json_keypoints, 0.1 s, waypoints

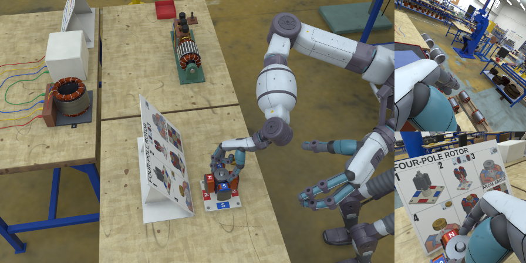R 798 25 149, 40 46 -79, 75 -66 0, 30, tips 23 23 153, 22 92 155, 9 56 79. L 668 324 576, 81 -27 -52, -30 -95 3, 119, tips 21 14 152, 30 -130 154, 6 -130 154. Base. Camera 963 770 1267, -6 -65 -76, -100 10 0
{"right": {"points": [749.9, -30.6, 244.2, 779.5, 41.2, 149.3, 817.0, 8.0, 149.1], "thumb": [23.3, 23.4, 153.0], "index": [22.1, 92.0, 154.7], "middle": [8.7, 55.8, 79.1]}, "left": {"points": [571.4, 356.5, 638.4, 647.5, 257.4, 578.2, 689.4, 389.8, 573.7], "thumb": [21.4, 13.5, 151.9], "index": [29.9, -129.6, 153.6], "middle": [5.8, -130.1, 154.5]}, "base": [0.0, 0.0, 0.000]}

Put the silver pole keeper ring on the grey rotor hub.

{"right": {"points": [750.0, -31.2, 237.1, 784.7, 35.1, 141.7, 810.8, 12.6, 141.8], "thumb": [24.9, 39.6, 150.0], "index": [24.3, 74.8, 151.7], "middle": [8.7, 55.0, 79.7]}, "left": {"points": [570.7, 356.8, 639.5, 646.8, 257.7, 579.5, 688.8, 390.1, 574.9], "thumb": [21.3, 13.5, 151.9]}, "base": [0.7, 0.0, 0.000]}
